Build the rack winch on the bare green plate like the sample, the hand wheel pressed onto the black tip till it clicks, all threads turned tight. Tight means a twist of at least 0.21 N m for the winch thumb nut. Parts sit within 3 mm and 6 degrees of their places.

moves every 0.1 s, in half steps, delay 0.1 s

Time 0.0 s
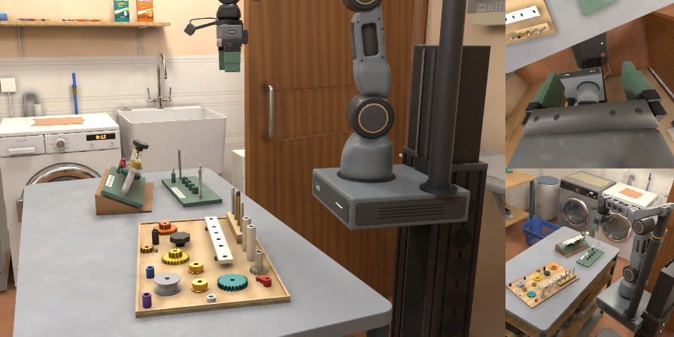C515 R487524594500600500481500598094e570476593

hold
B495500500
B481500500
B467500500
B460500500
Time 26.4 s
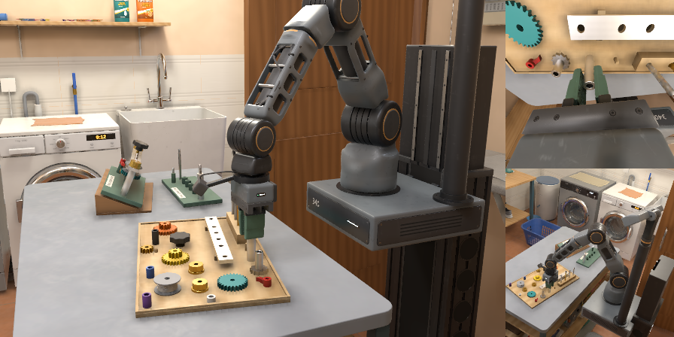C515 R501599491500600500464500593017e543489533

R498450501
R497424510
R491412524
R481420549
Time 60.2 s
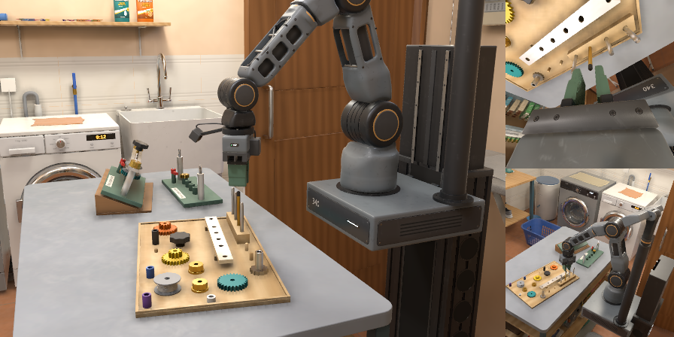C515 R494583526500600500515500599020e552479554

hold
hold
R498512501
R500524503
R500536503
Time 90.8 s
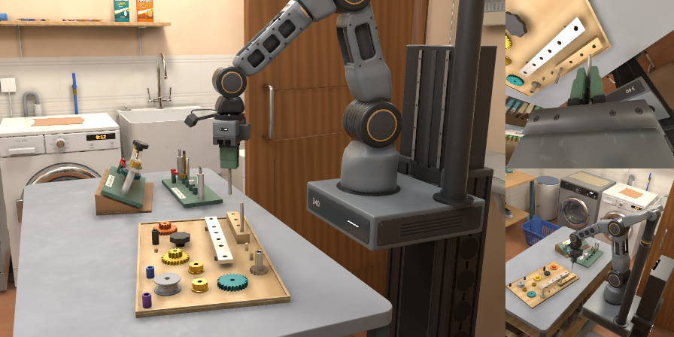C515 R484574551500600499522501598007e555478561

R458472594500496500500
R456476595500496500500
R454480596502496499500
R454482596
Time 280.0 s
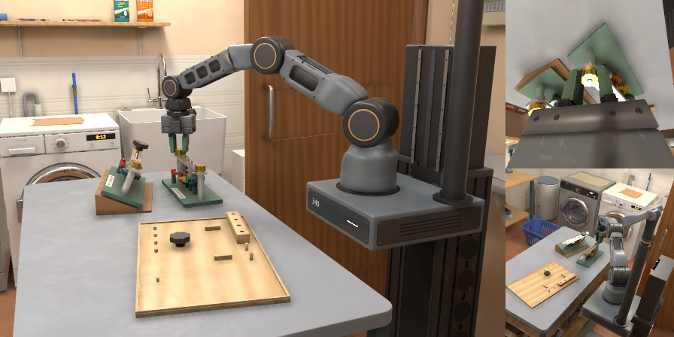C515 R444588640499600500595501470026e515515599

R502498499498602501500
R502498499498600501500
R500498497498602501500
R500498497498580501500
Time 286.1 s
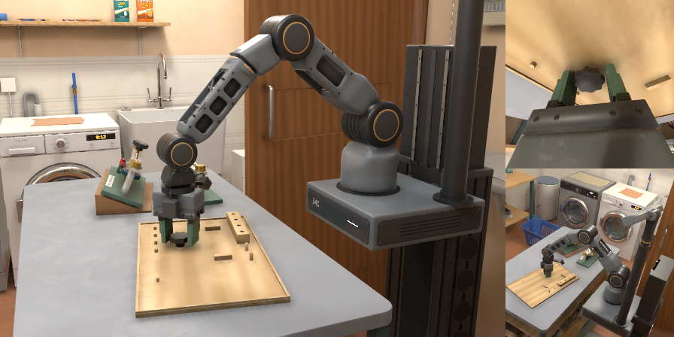C515 R462609510500600500595500470045e519504538

R500500500500500500490
R500496503500500500490
R499478508500500500490
R499456518500502500500
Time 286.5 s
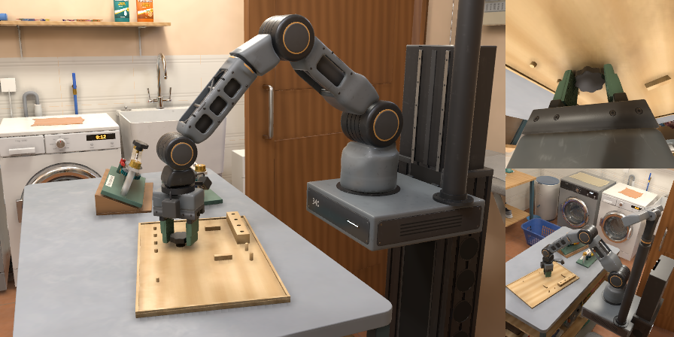C515 R462608511500600500595500470045e520503538

R495442544500504500500
R492440570500506500500
R490450587500508500500
R489460596500508500500
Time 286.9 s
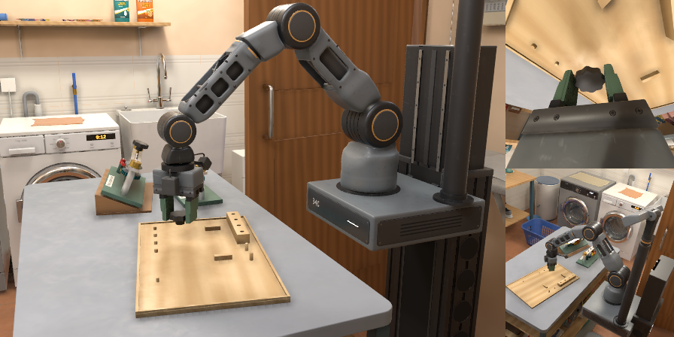C515 R461595524500600500594500465045e524495547

R490468600500510500500
R489472603500510500500
R490476600500508500500
R490476600503508500500
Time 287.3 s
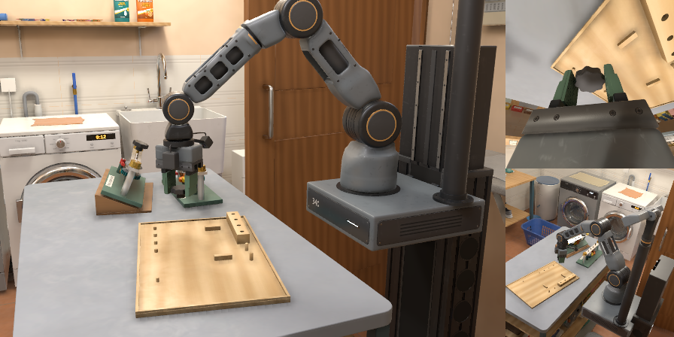C515 R459590544500600499592500460045e527491557

R489474603503510500500
R490476600500510500500
R488476601500508500500
R488474601501508502500
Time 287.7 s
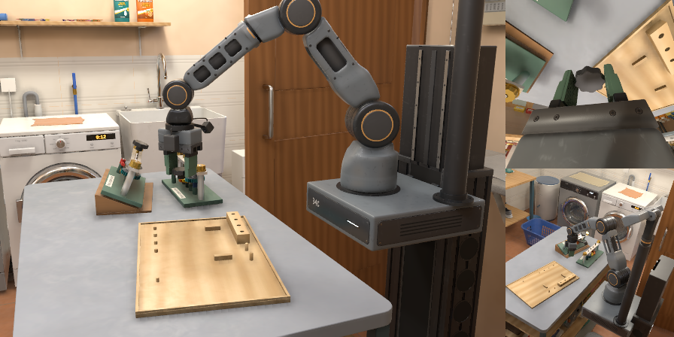C515 R456584569500600499588500453045e528490566

R490474600501510502500
R490476600500510500500
R490476600502508499500
R489476603502508499500
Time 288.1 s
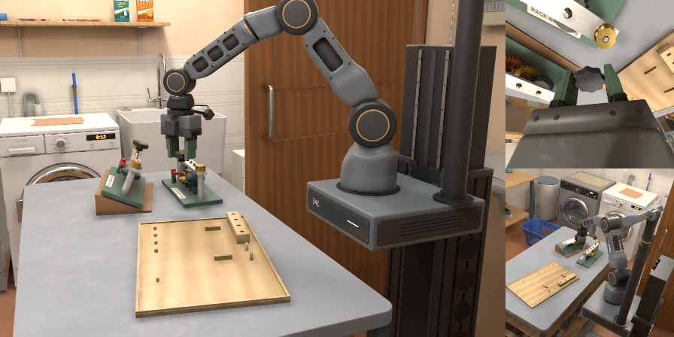C515 R454579588499600499585500447045e528491575

R490478600500508500500
R490480600501510502500
R491488602501510502500
R490498600500508500500
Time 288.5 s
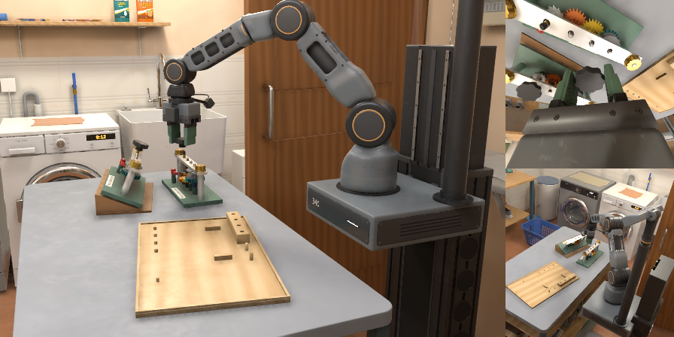C515 R451574611499600499581501442045e525496584

R491518579500506500500
R495534554501506502500
R497532527
R499522508
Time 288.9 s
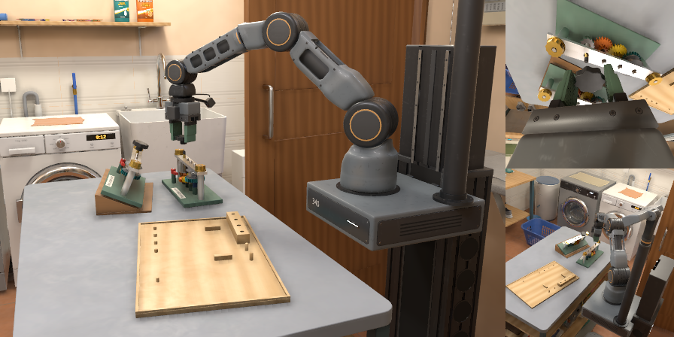C515 R450579627498600499578501438045e522502591

R500510500502500499500
hold
hold
hold
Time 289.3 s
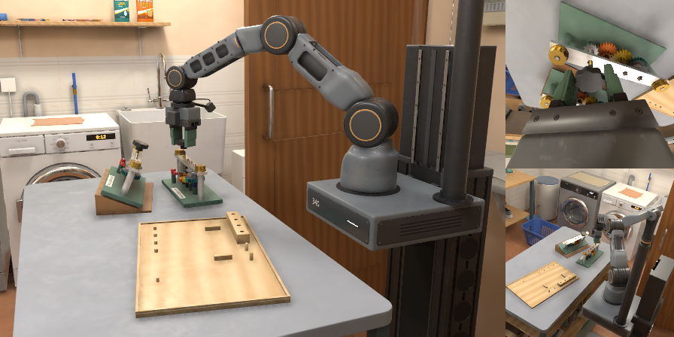C515 R450580627499600500578501438045e521502591

R502504499
R502508499
R502510499
R500512500
R500510500
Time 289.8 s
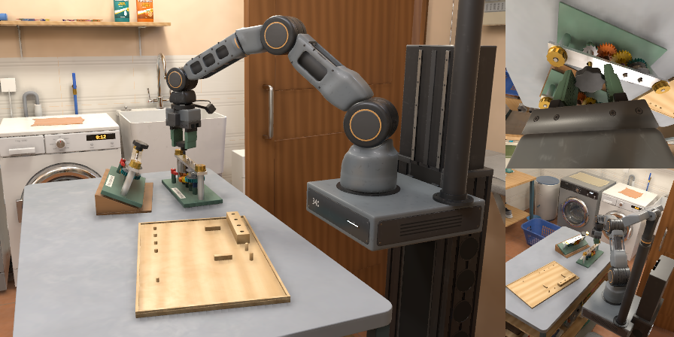C515 R450582627499600500578501438045e521503591

R500508500
R500508500
R500508500
R500508500
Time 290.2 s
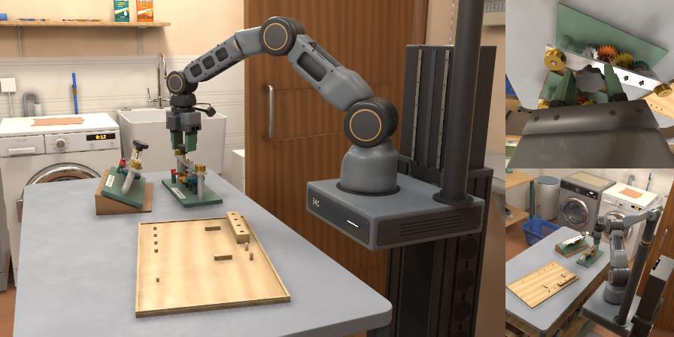C515 R450584627499600500578501438045e520504592

R500506500
R500506500
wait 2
R500512500
R500518500
R500524500
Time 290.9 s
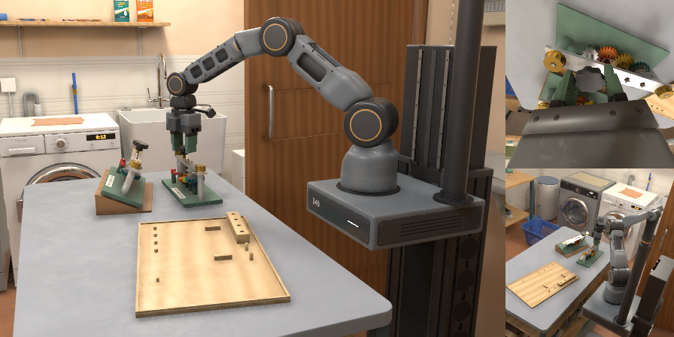C515 R450585627499600500578501438045e520504592

R500528500
R499534498
R499538498
R502538499
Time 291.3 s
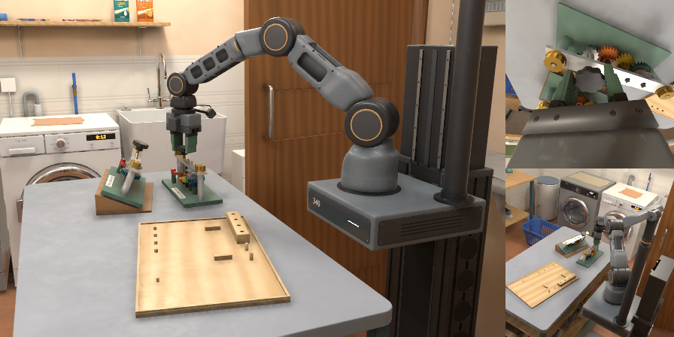C515 R450585627498600500578502438045e520504592

hold
hold
R502528499498500497500
R502520499
R500512500
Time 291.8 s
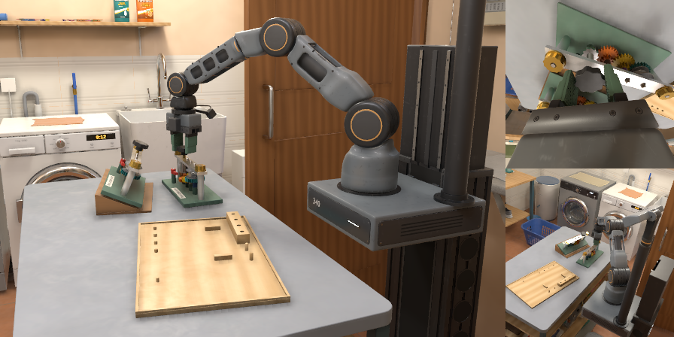C515 R450585627499600500578501438045e520504592

R500506500
hold
R500504500
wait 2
R500504500500500500510
R500504500500500500509
